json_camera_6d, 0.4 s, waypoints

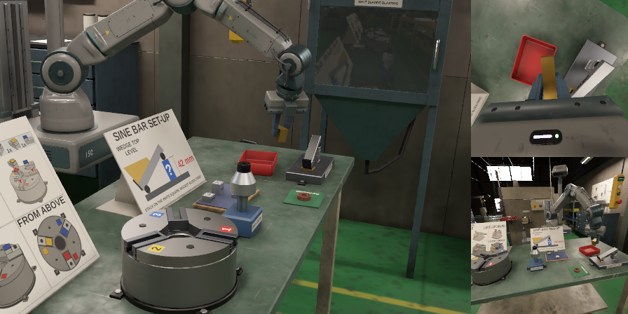R 125 -72 1610, -13 80 59, 97 -3 25, 22. Base. Camera 519, 4 -96 -29
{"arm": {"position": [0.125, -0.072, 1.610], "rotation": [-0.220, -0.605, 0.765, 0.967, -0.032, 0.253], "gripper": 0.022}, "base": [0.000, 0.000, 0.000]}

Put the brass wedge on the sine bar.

{"arm": {"position": [0.173, -0.063, 1.588], "rotation": [0.141, -0.640, 0.756, 0.990, 0.079, -0.118], "gripper": 0.000}, "base": [0.000, 0.000, 0.000]}
